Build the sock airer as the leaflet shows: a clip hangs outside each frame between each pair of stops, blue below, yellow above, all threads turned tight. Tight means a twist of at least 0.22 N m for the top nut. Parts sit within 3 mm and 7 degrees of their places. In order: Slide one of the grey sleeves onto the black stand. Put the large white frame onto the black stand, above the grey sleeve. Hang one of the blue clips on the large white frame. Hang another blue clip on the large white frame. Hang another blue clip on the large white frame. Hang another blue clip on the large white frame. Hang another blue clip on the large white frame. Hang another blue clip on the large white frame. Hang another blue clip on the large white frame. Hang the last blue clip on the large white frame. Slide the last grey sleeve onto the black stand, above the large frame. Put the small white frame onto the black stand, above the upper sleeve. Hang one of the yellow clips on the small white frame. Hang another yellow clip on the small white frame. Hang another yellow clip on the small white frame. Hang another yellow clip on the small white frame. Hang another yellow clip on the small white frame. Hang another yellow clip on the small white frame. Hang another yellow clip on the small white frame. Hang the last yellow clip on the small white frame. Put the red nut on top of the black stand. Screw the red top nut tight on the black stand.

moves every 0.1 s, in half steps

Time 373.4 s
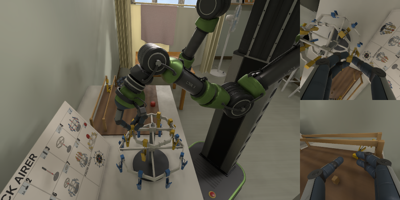C535 R452647502414520453453504588030t500475646i512523646m488523647e552607489 L489597350501600500410501457003t500511645i512489647m488494646e579583371

R499498498t500505500i500495500m500494500 L504500498504492498500
R496498495 L504500498505484496500
R488500492t500505500i500495500m500494500 L504504498508476494500
R482502488t500505500i500495500m500495500 L504508500507474492500
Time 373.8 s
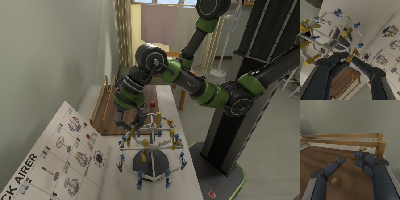C535 R451648501414520453453504588021t500480646i512518646m488518647e551607489 L489597350503600503413504451003t500511645i512489647m488494646e578582371

R479504487t500501500i500499500m500499500 L504512500506480495500
R480504485t500505498i500497499m500496498 L504514500
R480504485498500501500t500503500i500498500m500498500 L504516500
R480504485496500502500t500503499m500497499 L506516499
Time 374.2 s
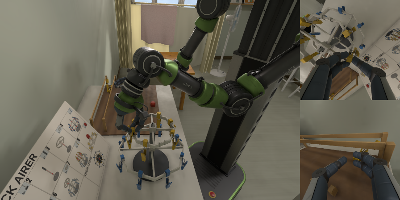C535 R446649499414520453453505588012t500485645i512515646m488514646e549606490 L489600350504600506418507443003t500511645i512489647m488494646e577581371

R479504487t500505498i500496499m500496499 L506514499
R477504488497500503500t500499500i500501500m500501500 L504514500500498500500
R477504488497500503500t500499501i500500501 L503510501
R480502489497500503500i500501501m500502501 L502508499
